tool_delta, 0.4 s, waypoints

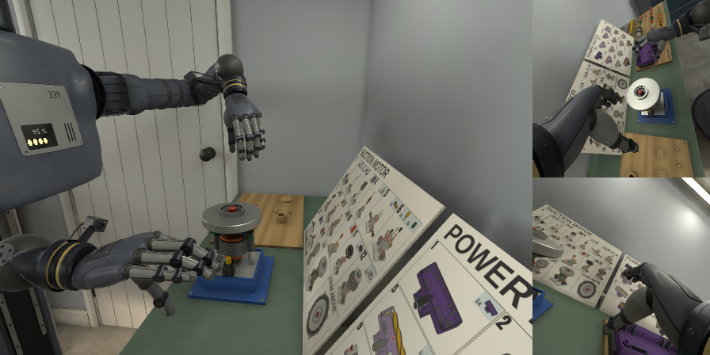R -110 246 313, 77 64 2, 64 -76 -11, 96, tips 15 -12 123, 21 106 124, 4 106 125, -13 107 122, -28 104 102. L -68 112 623, 1 100 -1, -37 1 93, 89, tips 16 6 124, 21 -98 125, 4 -98 125, -12 -99 121, -28 -99 105. Base. Camera 372, 0 28 96, 100 1 0

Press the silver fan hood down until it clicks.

done
